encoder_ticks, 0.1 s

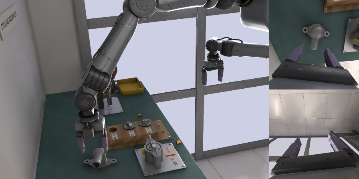R joints 7 -6 -38 88 1 -98 37, 391 30 70, 0 0 -100, 0 100 0, 94. L joints -52 94 -59 57 29 33 -98, 10 813 105, 5 -2 -100, -44 -90 0, 72. Torso joints 529. Base. Camera -894 980 715, 86 -32 -40, -38 -92 -7
2131,1985,1613,3055,2061,937,2474,94,1461,3121,1379,2701,2372,2428,935,72,529,0,0,2048

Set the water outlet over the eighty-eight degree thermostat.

2130,1985,1613,3055,2061,937,2474,94,1474,3134,1363,2722,2435,2424,977,69,529,0,0,2048
